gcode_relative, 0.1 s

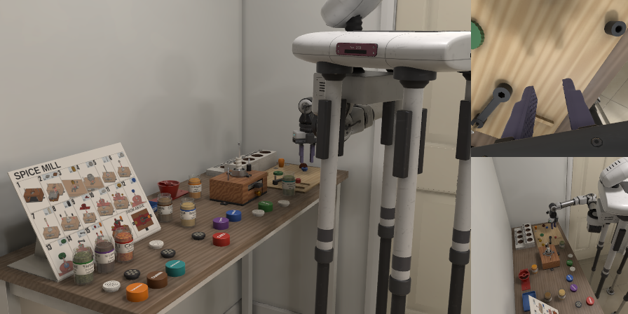R 588 -250 86, 0 0 -100, -48 -88 0, 32. Base. Camera -942 1361 620, 76 -61 -23, -63 -78 0

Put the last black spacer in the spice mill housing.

G91 G1 X-2.1 Y-22.0 Z-6.0 A0.1 B0.0 C-1.0 S31.5
